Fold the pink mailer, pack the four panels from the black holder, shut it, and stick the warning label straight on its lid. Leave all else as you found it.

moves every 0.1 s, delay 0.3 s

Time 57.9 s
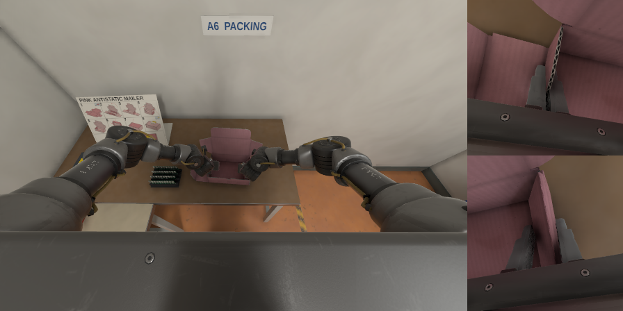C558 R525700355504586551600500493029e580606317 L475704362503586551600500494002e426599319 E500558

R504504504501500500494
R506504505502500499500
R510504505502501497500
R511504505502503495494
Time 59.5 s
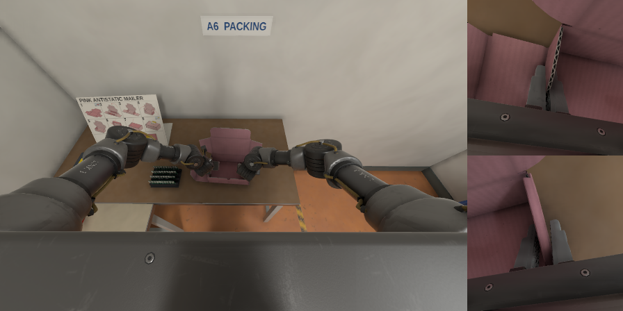C558 R528701356514585551599492487015e575607316 L474704362503586551600500494002e425599319 E500558

hold
hold
R505513504502502497508
R505518505
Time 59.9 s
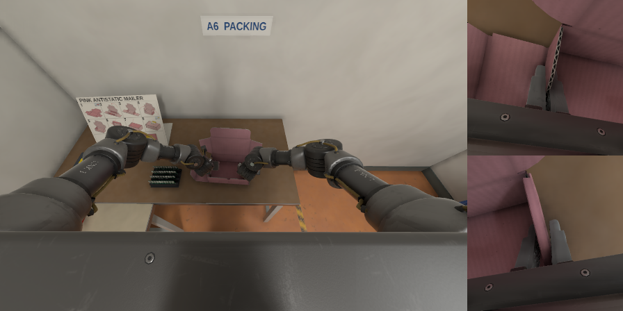C558 R528701356513585551599492488014e575607316 L474704362503586551600500494002e425599320 E500558

R505522505
R505526504
R505525505503501497508
R505524505
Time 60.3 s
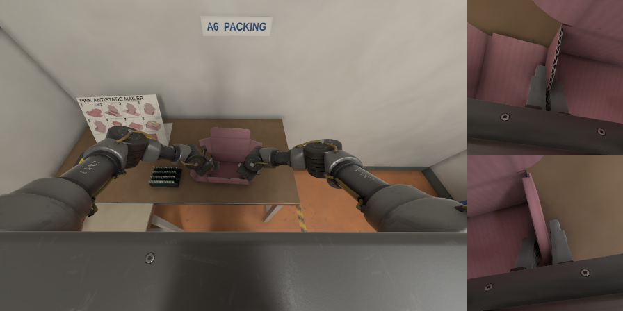C557 R528702357514586550599492487016e574608317 L474704363503586551600500494002e426599320 E500558

hold
R505522506506501498500
hold
hold
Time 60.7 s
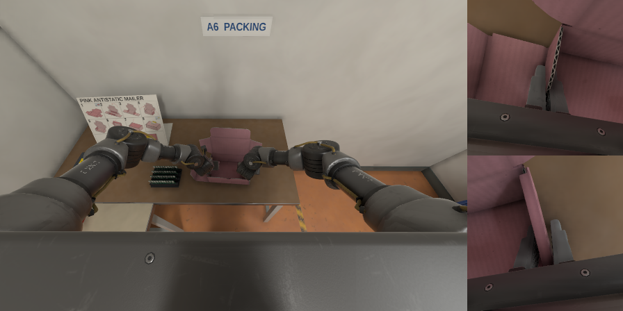C557 R528704356514587547599491488016e573608317 L474704363503586551600500494002e426599321 E500558

R505516507507501498506 L500505498505500500540
R505511507 L499498495504500500540
R505510507 L499478489498501500540
L498458485492501500540
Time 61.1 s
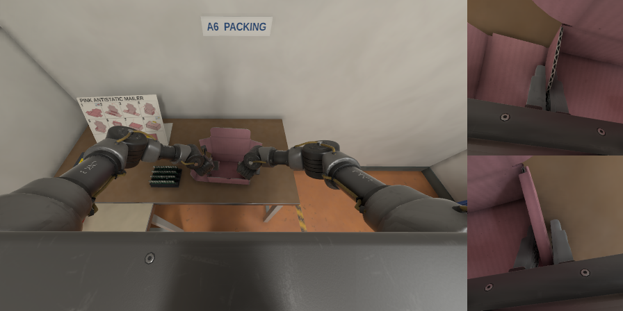C557 R528704356514588546599491488016e574608316 L474704363503586551600500494002e425599320 E500558

L499450488490501500540e483467512
R505510507507502497500 L497460490490501501540e490470511
L496475495492501501540
L493487498493501500531
